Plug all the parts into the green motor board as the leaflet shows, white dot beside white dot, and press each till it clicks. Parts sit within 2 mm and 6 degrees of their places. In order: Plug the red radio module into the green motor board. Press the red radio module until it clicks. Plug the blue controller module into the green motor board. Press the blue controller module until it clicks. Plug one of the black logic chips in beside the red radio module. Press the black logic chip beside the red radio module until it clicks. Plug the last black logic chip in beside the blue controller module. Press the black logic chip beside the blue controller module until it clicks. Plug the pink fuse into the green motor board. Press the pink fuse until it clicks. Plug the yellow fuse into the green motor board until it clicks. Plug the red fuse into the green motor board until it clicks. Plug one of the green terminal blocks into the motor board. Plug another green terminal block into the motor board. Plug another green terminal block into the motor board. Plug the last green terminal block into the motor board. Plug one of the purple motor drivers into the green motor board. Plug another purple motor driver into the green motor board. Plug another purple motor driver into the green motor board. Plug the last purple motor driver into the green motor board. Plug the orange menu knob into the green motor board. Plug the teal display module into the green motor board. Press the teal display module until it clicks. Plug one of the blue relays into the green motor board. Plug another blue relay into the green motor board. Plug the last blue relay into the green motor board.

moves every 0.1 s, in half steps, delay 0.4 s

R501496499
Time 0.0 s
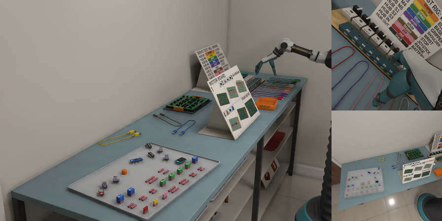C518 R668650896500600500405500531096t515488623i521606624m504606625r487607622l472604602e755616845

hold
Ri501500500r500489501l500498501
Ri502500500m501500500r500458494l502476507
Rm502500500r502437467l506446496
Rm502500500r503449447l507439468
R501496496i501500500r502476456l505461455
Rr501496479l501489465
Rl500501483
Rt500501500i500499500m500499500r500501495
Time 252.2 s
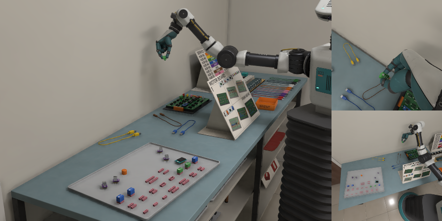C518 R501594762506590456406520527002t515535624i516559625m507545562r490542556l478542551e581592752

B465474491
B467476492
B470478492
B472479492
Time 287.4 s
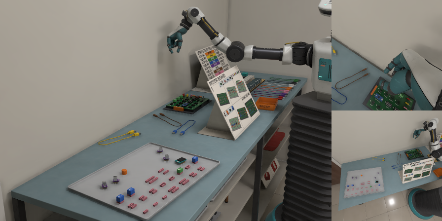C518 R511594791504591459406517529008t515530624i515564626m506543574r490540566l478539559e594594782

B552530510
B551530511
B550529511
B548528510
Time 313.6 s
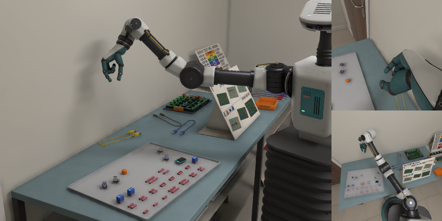C518 R445596643516592465402511485009t515530624i516564625m507543574r490540566l479539559e526593648

B506503501
hold
hold
hold
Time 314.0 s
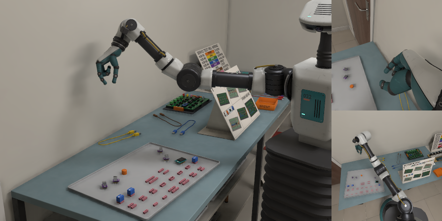C518 R442596635516592465402511484009t515530624i516564625m507543574r490540566l479539559e523593640

hold
hold
hold
hold
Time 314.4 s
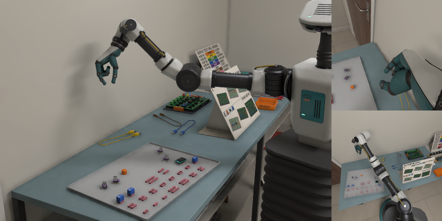C518 R442595635516592465402511484009t515530624i516564625m507543574r490540566l479539559e522593639

hold
R499514477506500500500
R491536454513498501500
R484558426517496502500
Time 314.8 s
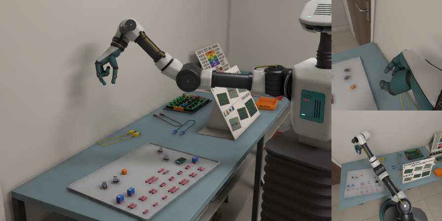C518 R442596634516592465402511484009t515530624i516564625m507543574r490540566l479539559e522593639

R482570419520496505500
R486578411520496505500
R487582413520496505500
R493584413517494505500
R496586412516494506500
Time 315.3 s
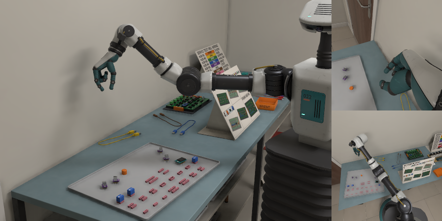C518 R439604625516595473402511483009t515530624i516564625m507543574r490540566l479539559e522600632

R501588415515494508500
R506590413513494509500
R511590416512494511500
R516590417510492509500
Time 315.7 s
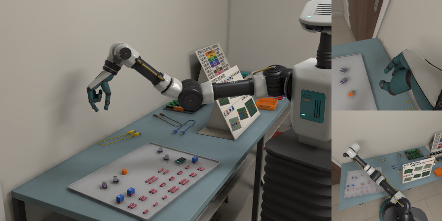C518 R436622607513598487402511481009t515530624i516564625m507543574r490540566l479539559e523611623

R519592420508492510500
R523592421508492510500
R525590428505494510500
R525582436505494510500
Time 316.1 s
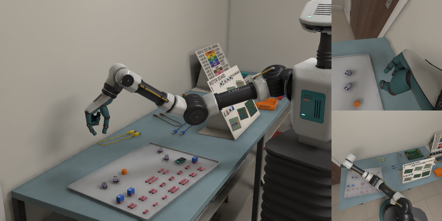C518 R436638593508599494403507478009t515530624i516564625m507543574r490540566l479539559e527624615

R522568455502496507500
R516550471500496506500
R509526487
hold
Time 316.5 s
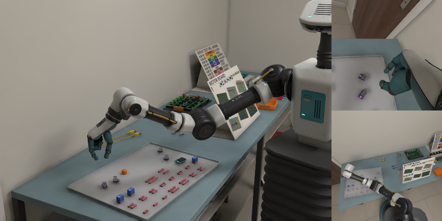C518 R440656579503600499404502474009t515530624i516564625m507543574r490540566l479539559e534636609

hold
hold
R503512500
R503526500500502500500
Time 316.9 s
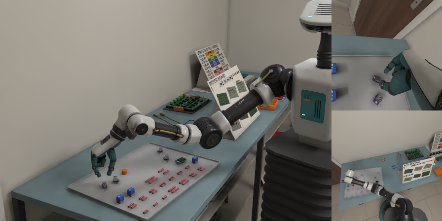C518 R442665574500600500404500472009t515530624i516564625m507543574r490540566l479539559e537640608

R503534500
R503524500
R501516501
R504510501
hold
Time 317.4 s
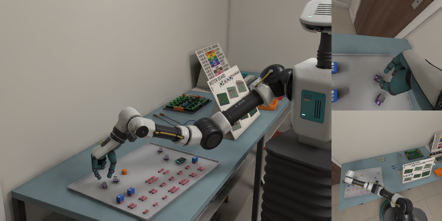C518 R442668574500600500404500472009t515530624i516564625m507543574r490540566l479539559e538641608

R503500500
hold
hold
hold
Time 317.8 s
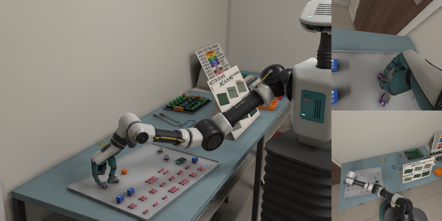C518 R442672574500600500404500472009t515530624i516564625m507543574r490540566l479539559e539642608

Rt500505500i500496500
hold
Rt500505500i500496500
Rt500504500i500496500
Rt500504500i500495500
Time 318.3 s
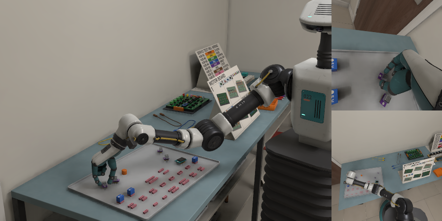C518 R441673574500600500404500472008t515530624i516563625m507543574r490540566l479539559e538642608

Rt500503499i500497499
Rt501508497i501492497m500500498r500500498l500501498
Rt501514495i502488495m500500497r500500497l501500497
R503492500i502487495m500500497l501501497
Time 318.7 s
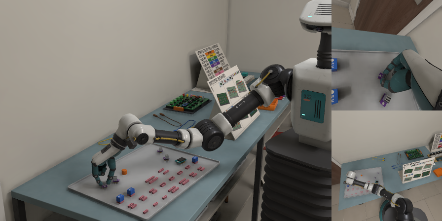C518 R442672574500600500404500473002t515534625i516560626m507543574r490540566l479539559e538642608

R503488500t501514495i502487495m500500497r500500497l501501498
R503482500t502514495m500500497r500500497l501501498
R503476500m500500497l500500498
R500464506m500500497r500500497l500500498
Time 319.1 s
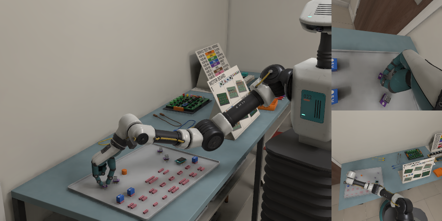C518 R442672574500600500404500473001t514535624i516558625m507544571r490540563l479540556e538642608

R494450513499502499500
R484432529497504494500m500500497r500501497l500501498
R478418542495506493500
R475406558493506493500m500500497l500501498
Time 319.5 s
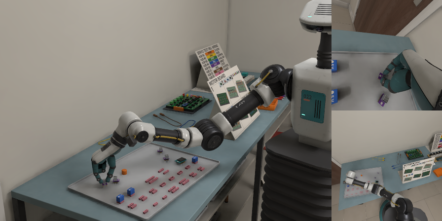C518 R441669574500600500404500473000t515536624i516559625m507544568r490540560l479540554e538641608

R475402566491506492500m500501498r499501499
R480398573490506491500
R485398576488506489500
R493400580488506489500t502513496m500500499r500501499
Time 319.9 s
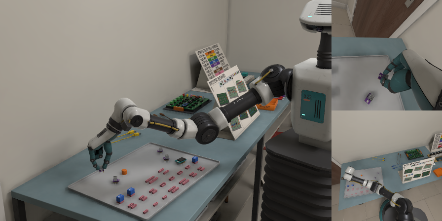C518 R437655581503600497403502476000t515536624i516559625m507544565r490541557l479541552e532633611

R497402581487504491500
R504404582485504489500
R511406586482502490500
R518408587482500490500
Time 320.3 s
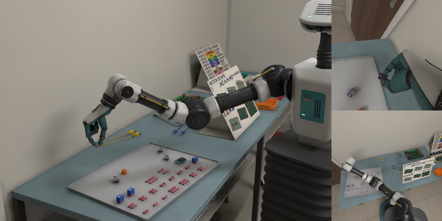C518 R434637595510599489402507479001t515536624i516559625m507545563r490542557l478541551e525620617

R526410588482500490500
R534414588482498490500
R540418587480496490500
R542428581481494491500
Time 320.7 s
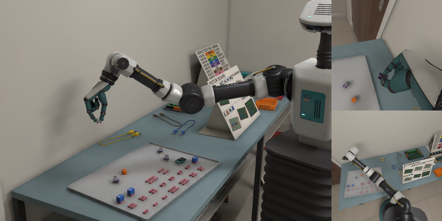C518 R435620611516596478403512480001t515536624i516558625m507545563r490542556l478541551e522607626

R542440570483494492500
R533460547488496495500
R521478522
R510492504499498499500
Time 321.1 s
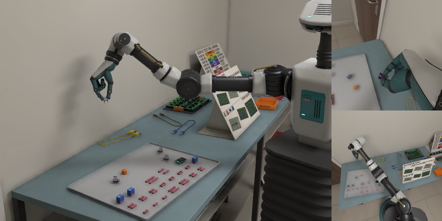C518 R442603629524591466404516475001t515536624i516558625m507545563r490542556l478541551e522595635

hold
hold
hold
hold
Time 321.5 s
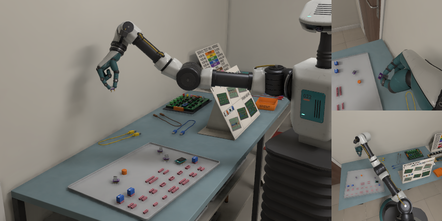C518 R445600633526589463405516473001t515536624i516558625m507545563r490542556l478541551e522591639

hold
R508498500
R510498498
hold
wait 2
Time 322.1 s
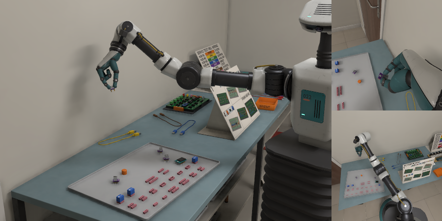C518 R445600633526589463405516473001t515536624i516558625m507545563r490542556l478541551e522591639

B499499499
B497498498
B493496496
B488493493
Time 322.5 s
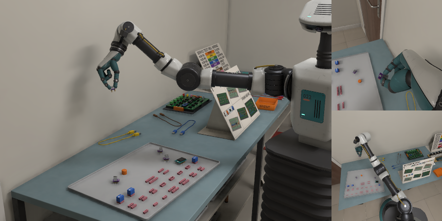C518 R445600633526589463405517473001t515536624i516558625m507545563r490542556l478541551e522592639

B484490490
B480488487
B477486485
B474484483
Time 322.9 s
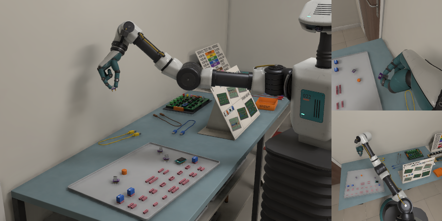C518 R446600638526589463405517474001t515536624i516558625m507545563r490542556l478541551e524592644

B470481481
B467480479
B464479477
B462477475
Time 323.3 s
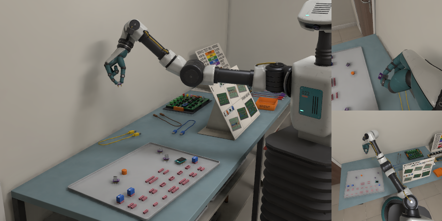C518 R452600660524589462404517478001t515536624i516558625m507545563r490542556l478541551e529592660

B460475473
B457474472
Rt503514496r500501499 B456474472
B455473472
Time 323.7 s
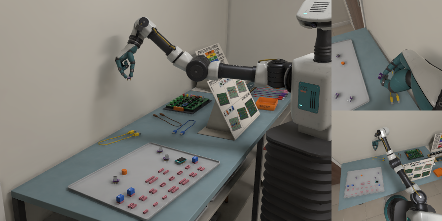C518 R461600686522589460403517484001t515536624i516558625m507545563r490542556l478541551e538592683

R507496495 B454472470
B454473470
B454473470
B453472470
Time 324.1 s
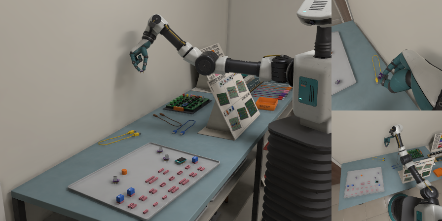C518 R475600721518589459402517492001t515536624i516558625m507545563r490543556l478541551e552592712

B455473471
B455473471
B457474472
B459475474
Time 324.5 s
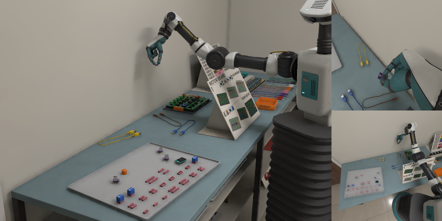C518 R493600756515589457401516501001t516536624i516558625m507545563r490543556l478541551e569592740

B460476475
B463478476
B466480478
B469481480
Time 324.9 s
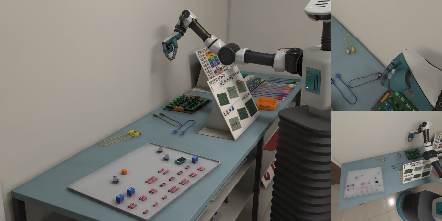C518 R515600791511589456402516510001t516536624i516558625m507545563r490543556l478541551e587592766

B472483482
B475485484
B479487487
B483490489
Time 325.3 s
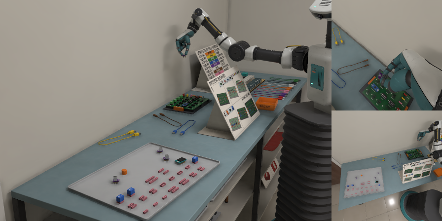C518 R532600815508589455403516516001t516536624i516558625m507545563r490543556l478541551e603592785

B487492491
B491494494
Rt501514495 B495497497
hold
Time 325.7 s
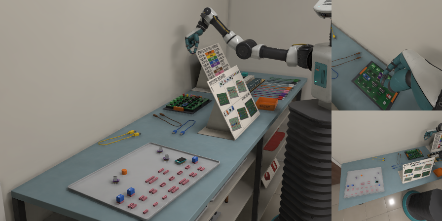C518 R543600828506589455403516519001t516536624i516558625m507545563r490543556l478541551e614592797

hold
hold
hold
hold
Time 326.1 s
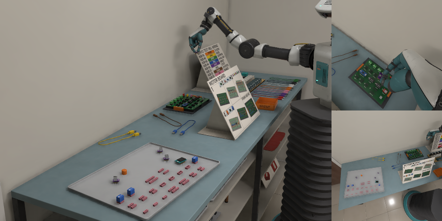C518 R546600831506589455403516520001t515536624i516559625m507545563r490543556l478541551e617592800

hold
hold
hold
R502520507504504501500
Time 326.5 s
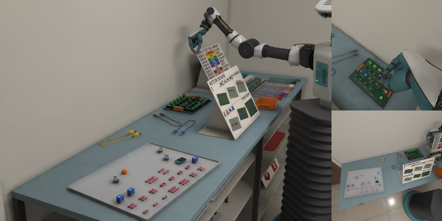C518 R545600831506589455403517520001t515536624i516559625m507545563r490543556l478541551e617592800

R498546520511508502500
R494576527518514501500
R490592523524516500500
R485604511527516497500
R482608499528514499500
